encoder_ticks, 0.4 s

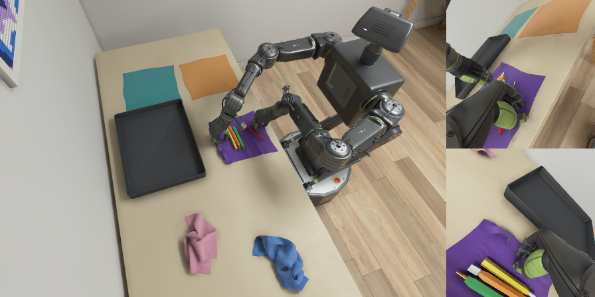R joints 94 4 -100 50 83 -67 44, 637 -9 796, -22 -2 -98, 97 10 -22, 8, tips 15 34 124, 21 57 124, 4 58 125, -13 60 121, -27 62 109. L joints 95 22 -98 114 59 -69 73, 431 -31 795, -5 1 -100, -89 46 4, 10, tips 15 -34 125, 21 -60 125, 4 -60 125, -13 -60 122, -28 -62 109. Torso joints 254. Base. Camera 861 638 1835, -17 -49 -85, -95 32 0
3118,2096,910,2616,2990,1291,2543,8,15,34,124,21,57,124,4,58,125,-13,60,121,-27,62,109,3125,2298,931,3344,2714,1266,2876,10,15,-34,125,21,-60,125,4,-60,125,-13,-60,122,-28,-62,109,254,0,0,2048

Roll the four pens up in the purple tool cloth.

3113,2087,912,2593,2994,1291,2527,13,15,34,124,22,63,126,5,61,126,-13,60,122,-27,63,109,3124,2297,930,3342,2714,1267,2874,11,15,-34,124,20,-61,126,4,-60,125,-13,-61,122,-28,-62,109,254,0,0,2048
